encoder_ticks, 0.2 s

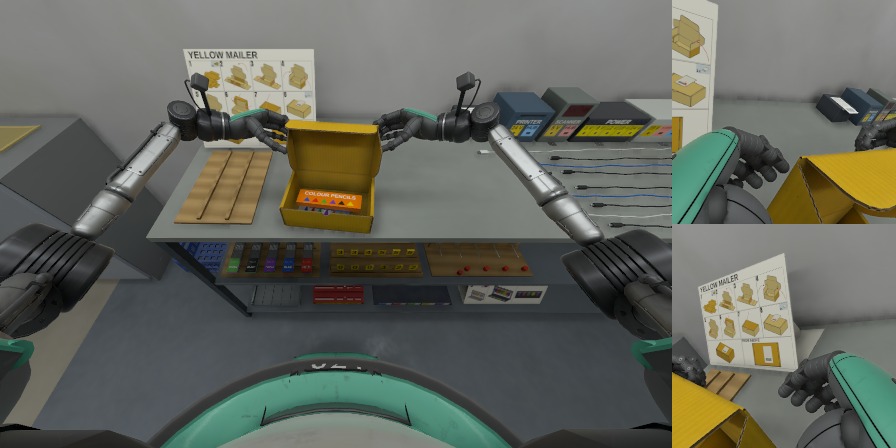R joints 50 36 -38 72 106 -53 11, 609 -109 1035, -17 86 -47, 98 21 2, 65, tips 15 7 124, 21 87 126, 4 87 126, -12 88 121, -27 90 109. L joints 52 35 -38 66 110 -58 4, 608 118 1033, -23 -85 -47, -96 28 -3, 67, tips 17 -6 125, 21 -88 126, 4 -88 125, -12 -88 121, -28 -90 109. Torso joints 312. Base. Head 0 50. Camera 102 0 1359, 59 0 -80, 0 -100 0
2621,2462,1617,2869,3250,1451,2175,65,15,7,124,21,87,126,4,87,126,-12,88,121,-27,90,109,2645,2446,1618,2804,3298,1388,2089,67,17,-6,125,21,-88,126,4,-88,125,-12,-88,121,-28,-90,109,312,0,0,2048,2047,2618

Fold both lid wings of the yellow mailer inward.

2615,2472,1618,2880,3241,1470,2192,64,17,8,125,21,87,126,4,87,125,-12,88,121,-27,90,109,2666,2433,1625,2747,3312,1345,2049,66,16,-7,125,21,-87,126,4,-89,125,-12,-88,122,-28,-90,109,312,0,0,2048,2048,2617
